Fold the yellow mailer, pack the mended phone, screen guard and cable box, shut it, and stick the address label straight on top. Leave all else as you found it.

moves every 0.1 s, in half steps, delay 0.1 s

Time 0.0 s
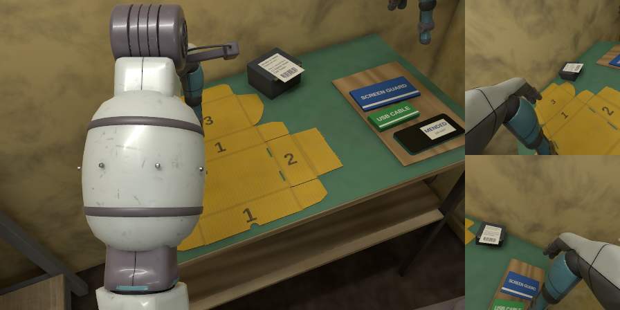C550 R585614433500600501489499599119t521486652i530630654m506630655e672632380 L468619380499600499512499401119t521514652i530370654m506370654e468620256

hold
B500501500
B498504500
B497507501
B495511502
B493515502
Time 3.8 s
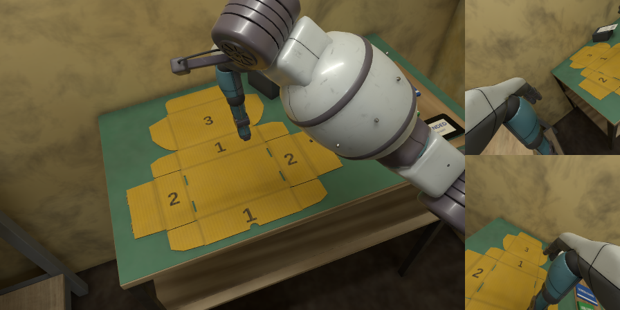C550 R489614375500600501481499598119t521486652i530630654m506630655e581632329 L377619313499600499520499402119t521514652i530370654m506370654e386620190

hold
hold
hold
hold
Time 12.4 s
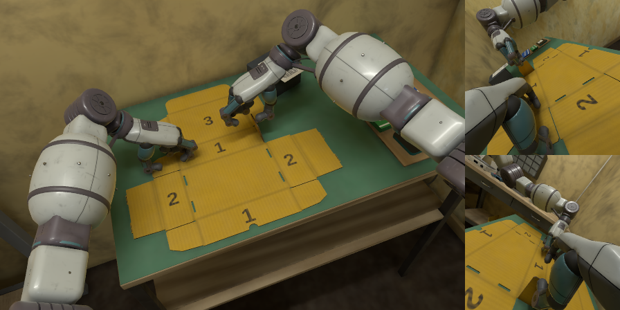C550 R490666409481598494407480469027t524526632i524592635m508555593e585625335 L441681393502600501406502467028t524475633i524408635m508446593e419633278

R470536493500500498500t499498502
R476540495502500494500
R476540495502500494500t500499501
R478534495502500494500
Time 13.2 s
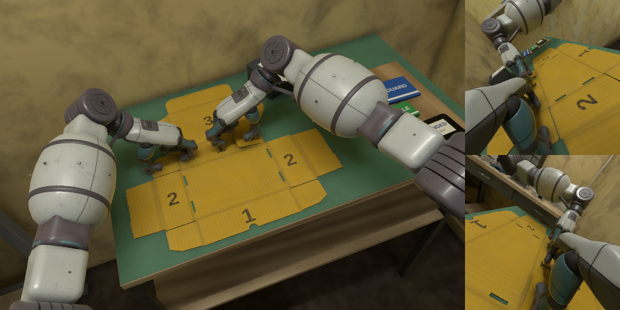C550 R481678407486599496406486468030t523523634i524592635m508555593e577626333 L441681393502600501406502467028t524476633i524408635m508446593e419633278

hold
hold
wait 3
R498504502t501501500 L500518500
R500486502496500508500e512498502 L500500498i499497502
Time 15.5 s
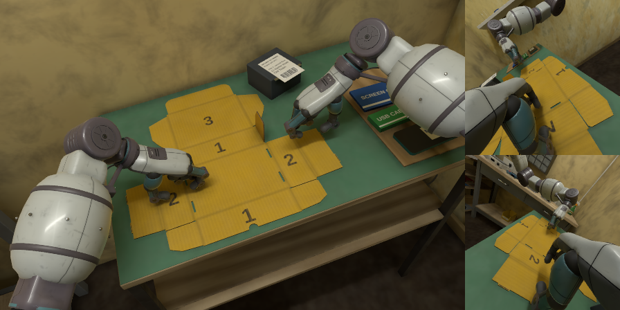C550 R533672401490599498406490469029t524524633i524592635m508555593e624635324 L449678369502600501406502467029t524476633i524407635m508446593e410641255

R532536489
R518520493
hold
R500502500
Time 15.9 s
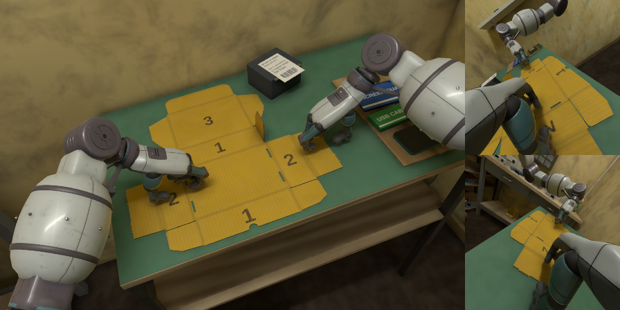C550 R539678399492600498405492469029t524524633i524592635m508555593e627636321 L449678369502600501406502467029t524476633i524407635m508446593e410641255

hold
hold
hold
R500512500 L498516498500502500500
R498522502 L496530496
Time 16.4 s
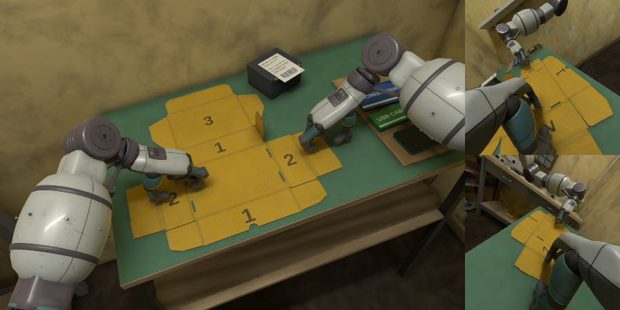C550 R539678399492600498405492469029t524524633i524592635m508555593e627636321 L449678369502600501406502467029t524476633i524407635m508446593e410641255

R498524502 L496532496
R496514502 L498524498
R488510498 L498532498t500500501
R478510493 L498538500i500501501
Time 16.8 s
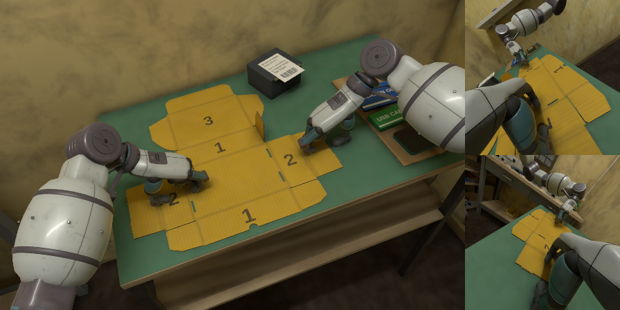C550 R539681399492600498405492469029t524524633i524592635m508555593e626637321 L449681368502600502405502468029t524476632i524407634m508446593e411642255

R478510495 L498540500
Rt501500501 Li500502502
Lt501500503
R496508506498500500500 Lt501501503i500503503
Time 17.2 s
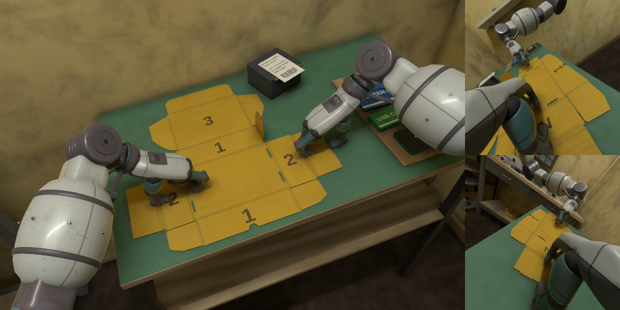C550 R536681398493600498405492469029t524524632i525592635m508555593e625637321 L448681368502600502405502468029t524475632i524406633m508446593e411642255

Rt501500502
Lt501501503i500504503
hold
R496502504498500504500 Lt501501503i500504503
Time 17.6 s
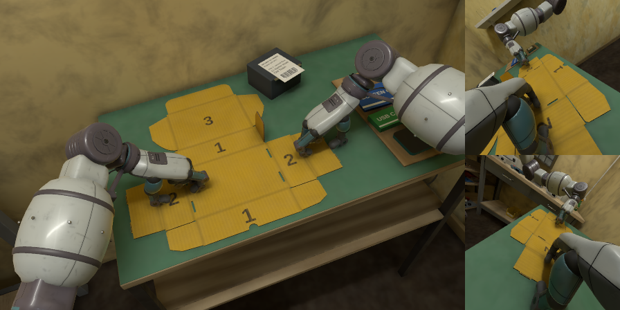C550 R536681398493600498405493468029t524525633i524592635m508555593e625637321 L448681368502600501405502468029t524476632i524407634m508446593e411642255

R494492504498500510500
R492482504496500514500 Lt501501503i500504503
R492474506493500516500
R492474506493500518500t500501499 L498540498498500500500i500503503
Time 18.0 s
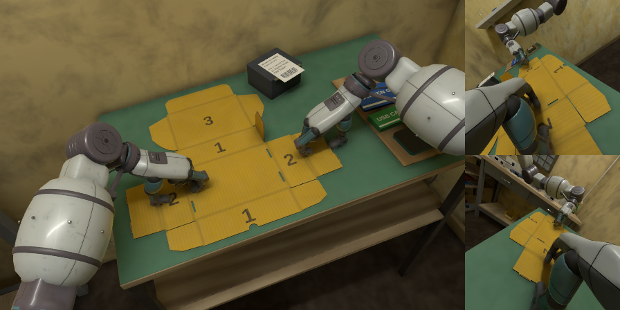C550 R536678398487599496406486469030t525523635i524592635m508555593e625638321 L449681368502600501405502468029t524476633i524408635m508446593e410642255

R492476504493500518500t500501498
R490478502493500518500t499502498 L496542498t501500503
R488478502493500518500t499502498
R486478502493500518500t499503498e500504498
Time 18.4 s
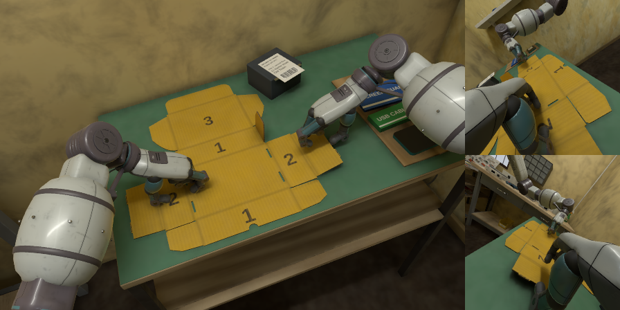C550 R535673398474596492409473470031t525522634i524592635m508555593e625639319 L449681368502600501405502468029t524476633i524408635m508446593e410642255

R482478499493500516500 Le500504492
R476476499496500512500t499503498
R472478497496500510500 Lt501499502
R470480495498500508500t499502499
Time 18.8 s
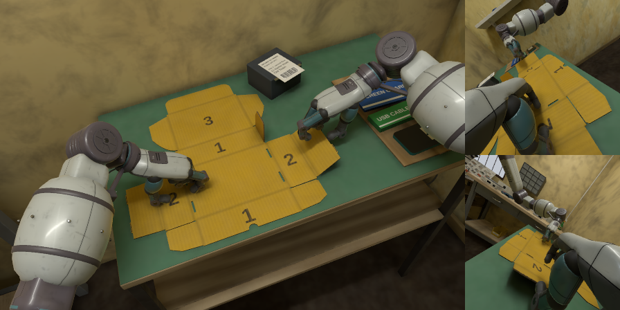C550 R532667397465593489412463471029t525524632i524592635m508555593e625640319 L449681368502600501405502468029t524476634i524408635m508446593e410641255

R468484495498498506500 Li500502502
R464486495500498500500t500500501
R464488497500500494500t500499501 L496542498
R464492495502500490500
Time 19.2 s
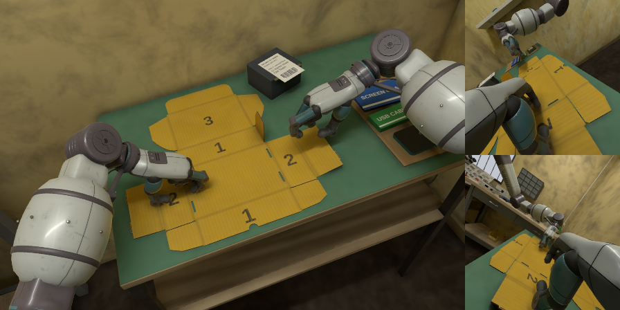C550 R526663395463592488413461470028t524526632i524592635m508555593e622640320 L449681368502600501405502468029t524476633i524408635m508446593e410641255

R466496493504500488500t500499501
R470500495502500490500
R474500497502500492500
R484502501
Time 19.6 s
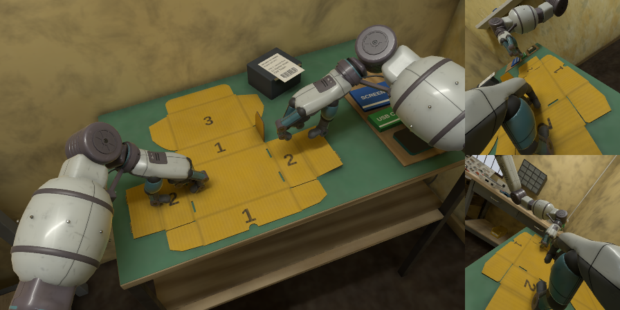C550 R520662393470595490410468470029t524525633i524592635m508555593e620639321 L449681368502600501405502468029t524476633i524408635m508446593e410641255

R498506506500500500500
R533516517496500508500
R563526528494500514500
R571534530496502508500
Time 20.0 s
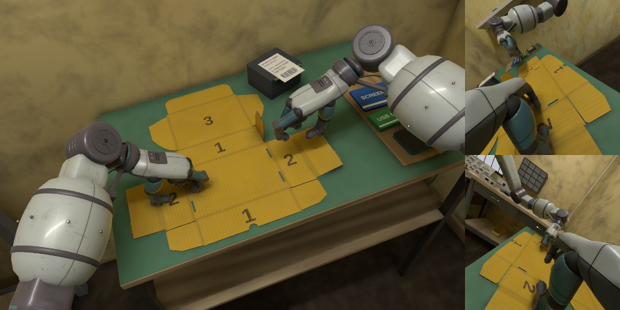C550 R524663394468594489411466470029t524524633i524592635m508555593e622640320 L449681368502600501405502468029t524476633i524408635m508446593e410641255

R561538526500500496500 Lt502500502
R545544522505500484500
R533548517507500480500
R520536511504500486500
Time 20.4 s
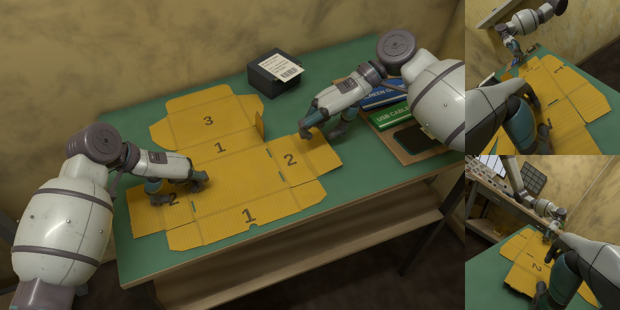C550 R536670398471595490410470470029t524524633i524592635m508555593e626638320 L449681368502600501405502468029t524476633i524408635m508446593e410641255

hold
hold
hold
hold
hold
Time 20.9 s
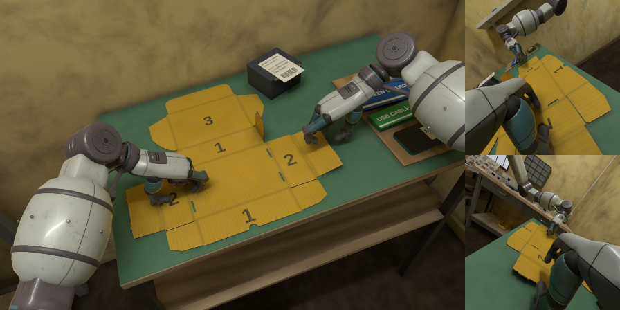C550 R539673399475596492408474469029t524524633i524592635m508555593e627638320 L449681368502600501405502468029t524476633i524408635m508446593e410641255

R496506506
R494508510
hold
R496506506
hold
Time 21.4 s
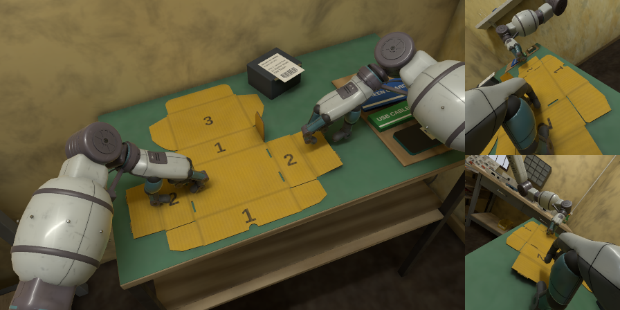C550 R538674399475596492409474469029t524524633i524592635m508555593e626638320 L449681368502600501405502468029t524476633i524408635m508446593e410641255

hold
R498516506502500490500 Li500502501
R496528506505500482500
R496530504507500480500
R496528504507500482500 Li500503502
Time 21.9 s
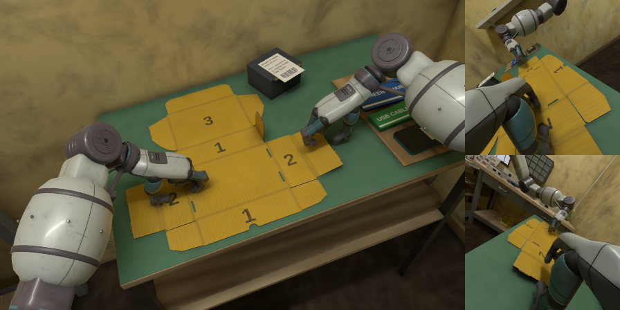C550 R538677400483598494407482469029t524524633i524592635m508555593e626637321 L449681368502600501405502468029t524476633i524407635m508446593e410641255

R498524504505500484500
R498520504502500488500
R498516504
R496516504
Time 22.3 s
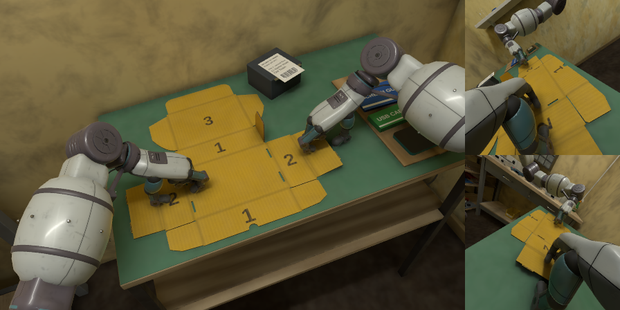C550 R539680400492600498405492469029t524524633i524592635m508555593e625637321 L449681368502600501405502468029t524476633i524407635m508446593e410641255

R484514499e498502502
R474514495
R476514497
hold
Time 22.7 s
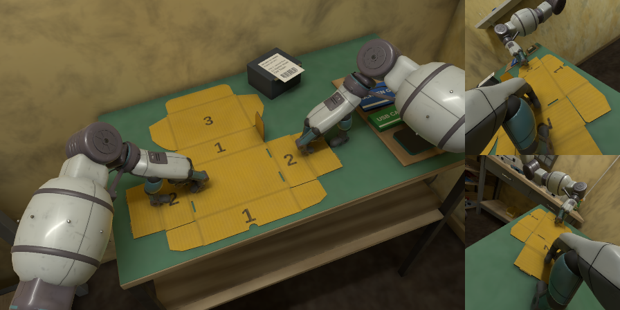C550 R536681399493600498405492469028t524525633i525592635m508555593e624637322 L449681368502600501405502468029t524476633i524407635m508446593e410641255

hold
R494514502i500501501
R494512502
R494504502498500504500 Li500504502
R494496502496500508500t500500501
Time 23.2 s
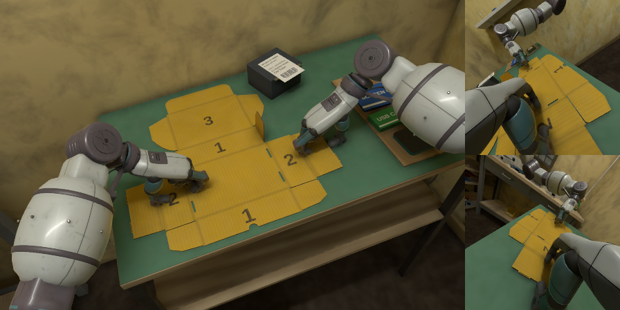C550 R536681399492600498405492469029t524524633i525592635m508555593e625637322 L449681368502600501405502468029t524476633i524407635m508446593e410641255

R492486504496500514500
R492478504493500516500
R492478502493500518500t500501499
R492480502493500518500
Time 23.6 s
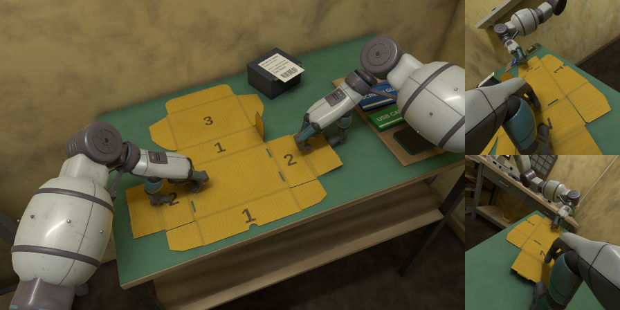C550 R535676399482598494407481469030t524523634i525592635m508555593e625638321 L449681368502600501405502468029t524476633i524408635m508446593e410641255

R492482502493500520500
R490482502493500520500t500501499
R488482502493500518500
R484478499494500514500
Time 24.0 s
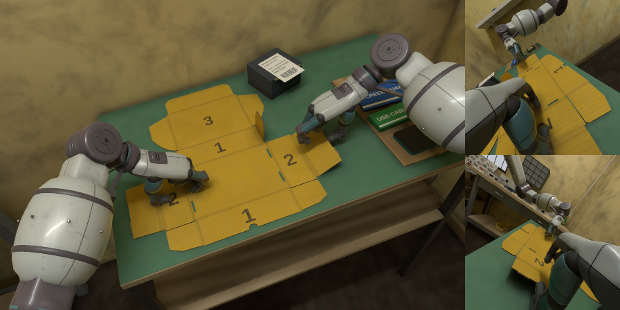C550 R534671398469595491410468470030t524523633i525592635m508555593e625639320 L449681368502600501405502468029t524476633i524408635m508446593e410641255

R480478499494500512500t500502499 Li500503502
R476480497496500510500
R472482495496500508500 Li500503503
R468484493
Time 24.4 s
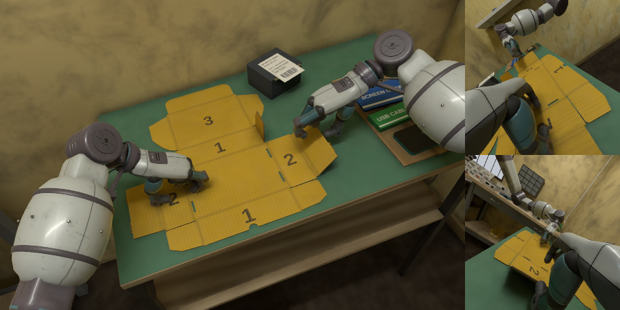C550 R530665397463592488412461471029t524525633i525592635m508555593e623640320 L449681368502600501405502468029t524476633i524408635m508446593e410641255

R464488493500498500500
R464494493502498496500
R462498493502500490500
R462498493502500488500t500500501
